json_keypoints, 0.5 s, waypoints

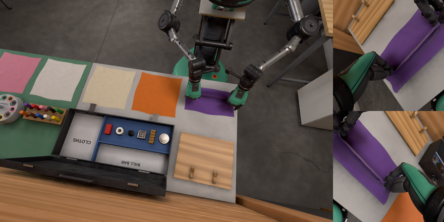R 594 -107 826, -29 -7 -96, 93 23 -30, 0, tips 16 43 124, 23 52 126, 8 50 127, -13 47 122, -28 49 109. L 597 99 827, -27 8 -96, -93 24 28, 0, tips 15 -44 125, 21 -53 126, 6 -49 127, -12 -46 121, -27 -88 110. Base. Camera 1038 -200 1687, -35 -4 -94, -16 99 1
{"right": {"points": [628.5, -98.4, 941.0, 584.9, -109.4, 829.3, 603.4, -104.8, 823.4], "thumb": [15.8, 42.9, 124.4], "index": [23.1, 51.9, 126.2], "middle": [8.2, 50.4, 127.4], "ring": [-12.8, 47.2, 122.0], "little": [-27.7, 48.7, 109.4]}, "left": {"points": [629.5, 88.9, 942.5, 587.6, 101.0, 830.2, 606.2, 96.2, 824.6], "thumb": [14.7, -44.5, 125.0], "index": [21.5, -52.9, 126.4], "middle": [6.2, -49.4, 126.9], "ring": [-12.0, -46.2, 121.5], "little": [-27.3, -88.1, 109.5]}, "base": [0.0, 0.0, 0.000]}

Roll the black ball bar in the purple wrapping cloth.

{"right": {"points": [629.4, -98.3, 934.9, 586.1, -109.3, 823.1, 604.6, -104.8, 817.2], "thumb": [19.0, 71.0, 110.5], "index": [19.6, 33.2, 117.7], "middle": [4.7, 39.3, 121.3], "little": [-28.0, 49.4, 109.4]}, "left": {"points": [630.6, 89.1, 937.1, 588.9, 101.2, 824.8, 607.5, 96.4, 819.1], "thumb": [18.3, -74.9, 110.4], "index": [19.2, -31.8, 117.2], "middle": [5.1, -39.4, 120.8], "ring": [-12.1, -46.4, 121.6], "little": [-27.4, -89.2, 109.2]}}
